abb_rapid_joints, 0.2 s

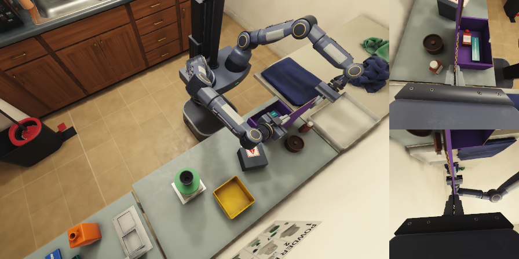R joints 20 51 32 50 34 82 87, 623 -108 266, 2 98 -21, -100 2 0, 2. L joints -2 50 -13 49 31 86 -101, 626 147 151, -1 -66 -75, -100 1 0, 2. Torso joints 438. Base. Camera 734 -656 956, -38 24 -89, 56 83 -1
T_ROB_R: MoveAbsJ [20.0,51.0,32.0,50.4,34.0,82.3,87.2], vmax, fine, tool0;
T_ROB_R: g_MoveTo 1.7;
T_ROB_L: MoveAbsJ [-2.0,49.9,-13.4,48.9,31.1,85.8,-101.2], vmax, fine, tool0;
T_ROB_L: g_MoveTo 1.9;
Set_torso [437.8];
Set_base [0.0,0.0,0.0];

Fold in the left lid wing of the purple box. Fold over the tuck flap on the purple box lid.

T_ROB_R: MoveAbsJ [21.6,50.1,34.1,53.0,33.0,80.1,83.0], vmax, fine, tool0;
T_ROB_R: g_MoveTo 4.4;
T_ROB_L: MoveAbsJ [-2.0,49.9,-13.4,48.8,31.0,85.9,-101.1], vmax, fine, tool0;
T_ROB_L: g_MoveTo 0.3;
